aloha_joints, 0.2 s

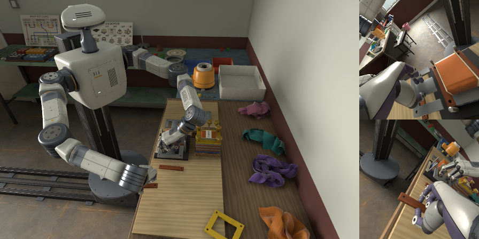R joints 80 29 -80 45 116 -99 -106, 614 -230 77, 0 0 -100, -56 83 0, 6, tips 17 32 107, 18 61 109, 7 45 63, -10 43 56, -22 42 51. L joints 86 5 -93 45 127 -91 -99, 573 -21 96, -2 -1 -100, 75 66 -2, 22, tips 14 -30 123, 23 -65 125, 7 -69 125, -10 -42 56, -22 -41 51. Torso joints 617. Base. Camera 1062 -536 807, -51 61 -61, 77 63 -2
[1.508, 0.079, -1.616, 0.792, 2.215, -1.593, -1.723, 0.23, 0.014, -0.030, 0.123, 0.023, -0.065, 0.125, 0.007, -0.069, 0.125, -0.010, -0.042, 0.056, -0.022, -0.041, 0.051, 1.397, 0.513, -1.391, 0.792, 2.018, -1.733, -1.853, 0.06, 0.017, 0.032, 0.107, 0.018, 0.061, 0.109, 0.007, 0.045, 0.063, -0.010, 0.043, 0.056, -0.022, 0.042, 0.051, 0.617, 0.000, 0.000, 0.000]

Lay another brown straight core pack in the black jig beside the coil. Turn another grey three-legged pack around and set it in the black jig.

[1.506, 0.096, -1.613, 0.821, 2.215, -1.588, -1.715, 0.08, 0.018, -0.058, 0.111, 0.022, -0.053, 0.120, 0.006, -0.054, 0.119, -0.011, -0.042, 0.057, -0.021, -0.041, 0.051, 1.398, 0.516, -1.391, 0.798, 2.018, -1.731, -1.849, 0.00, 0.019, 0.051, 0.097, 0.022, 0.041, 0.095, 0.007, 0.045, 0.063, -0.010, 0.043, 0.056, -0.021, 0.042, 0.051, 0.617, 0.000, 0.000, 0.000]
